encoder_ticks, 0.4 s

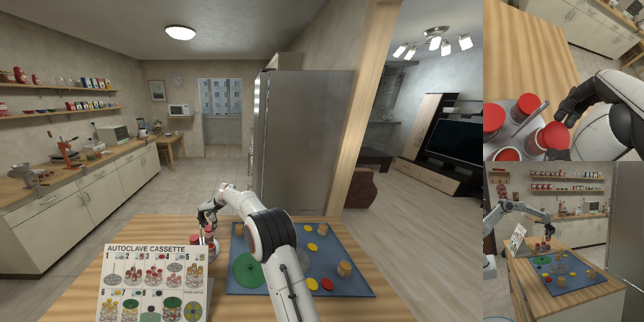R joints -20 44 70 20 45 -66, 749 342 138, 0 -1 -100, 59 81 -1, 46, tips 22 31 177, 34 98 178, 9 98 178, -15 60 83, -31 58 75. Torso joints 574. Base. Camera 36 159 819, 93 0 -37, 0 -100 0
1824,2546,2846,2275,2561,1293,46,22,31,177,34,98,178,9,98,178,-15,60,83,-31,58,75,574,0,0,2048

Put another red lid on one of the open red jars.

1820,2558,2838,2294,2556,1282,31,22,37,176,34,95,178,9,94,177,-15,60,83,-30,58,75,574,0,0,2048
